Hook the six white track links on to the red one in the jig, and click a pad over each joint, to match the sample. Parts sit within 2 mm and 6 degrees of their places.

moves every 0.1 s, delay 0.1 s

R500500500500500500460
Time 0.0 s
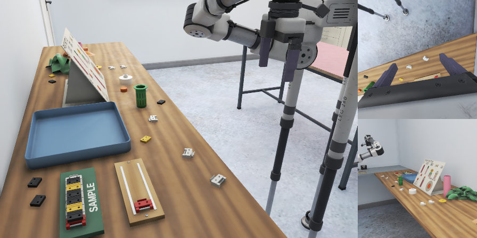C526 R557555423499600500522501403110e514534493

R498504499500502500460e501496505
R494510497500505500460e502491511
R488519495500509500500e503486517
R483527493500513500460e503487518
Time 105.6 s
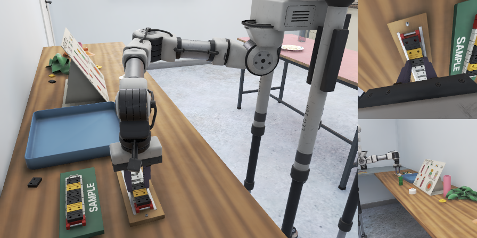C526 R474619393497599510406500466031e473551477

R500499500
hold
hold
hold
R500500500500500500514
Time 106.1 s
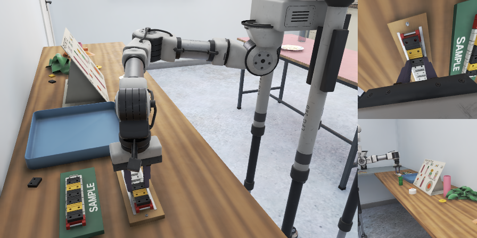C526 R474619393497599510406500466031e473551477

R500500500500500500512
hold
hold
hold
hold
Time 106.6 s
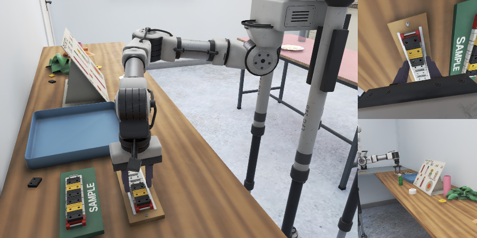C526 R474619393497599510406500466043e473551477

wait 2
R500492500500500500508
R498484500500498500500
R488478502500493500500
R475477504500486500500
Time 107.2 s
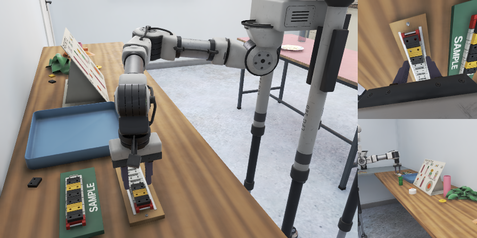C526 R473614393497599510407500464047e473548478

R460482507500479500500
R448489509500475500500
R441495510500473501500
R441498510500472501500
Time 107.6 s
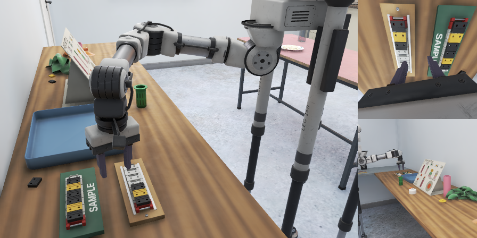C526 R455607396494600508423500436051e473547481

R441500510500472501500
R441501509500472501500
R441501509500472501500
R442501509500472501500
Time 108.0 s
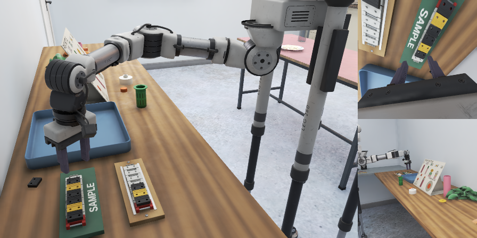C526 R429607400491600504456500410051e473550478

R447502509500475501500
R454505508500478501500
R466509505501483501500
R477513503501488501500
